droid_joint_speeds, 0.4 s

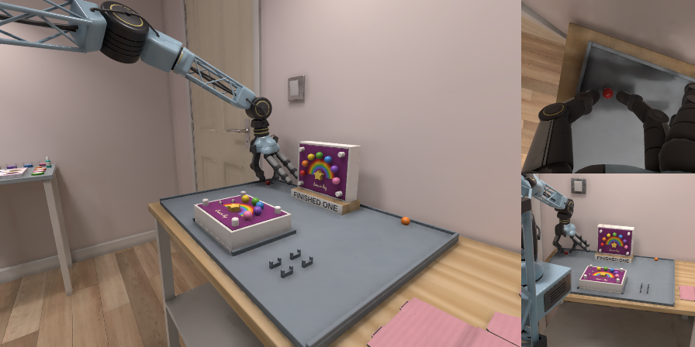R joints -38 80 -42 52 53 52 61, 935 336 45, 16 6 -98, 46 -89 2, 28, tips 0 -27 175, 30 124 157, 0 24 178, -30 125 157. Torso joints 613. Camera 521 -548 280, 39 90 -22, 92 -40 -1

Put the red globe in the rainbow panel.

[-0.02, 0.05, -0.07, -0.03, 0.09, 0.03, -0.02, 0.81, 0.000, 0.000, 0.000, 0.000, 0.000, 0.000, 0.000, 0.000, 0.000, 0.000, 0.000, 0.000, 0.000]
